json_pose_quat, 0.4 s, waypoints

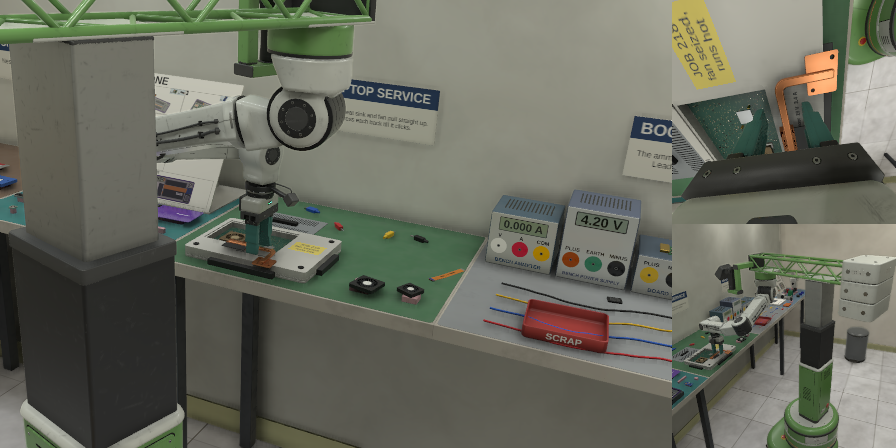R 535 306 45, -1 1 -100, -96 -29 0, 49. Base. Camera -597 -801 696, 74 58 -35, 63 -77 6
{"arm": {"position": [0.535, 0.306, 0.045], "rotation": [0.000, -0.804, 0.595, 0.004], "gripper": 0.049}, "base": [0.000, 0.000, 0.000]}

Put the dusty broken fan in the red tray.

{"arm": {"position": [0.551, 0.359, 0.060], "gripper": 0.065}}
